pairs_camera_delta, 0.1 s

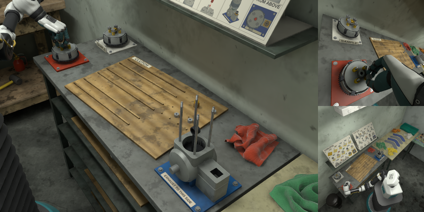R -438 -277 1438, -1 78 62, 100 5 -5, 9, tips 13 34 124, 23 59 125, 5 58 124, -10 42 56, -22 42 51. Base. Camera 759, 0 -79 -61

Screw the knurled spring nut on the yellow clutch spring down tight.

position x=+0 y=-2 z=+0 rotation rx=-0.7 ry=+17.2 rz=+13.1 grip=-9 thumb thumb_x=+3 thumb_y=+16 thumb_z=-6 index index_x=-1 index_y=-8 index_z=-3 middle middle_x=+1 middle_y=-5 middle_z=-2 ring ring_x=+0 ring_y=+1 ring_z=+0 little little_x=+0 little_y=+0 little_z=+0 | base forward=+0 left=+0 turn_left=+0.0
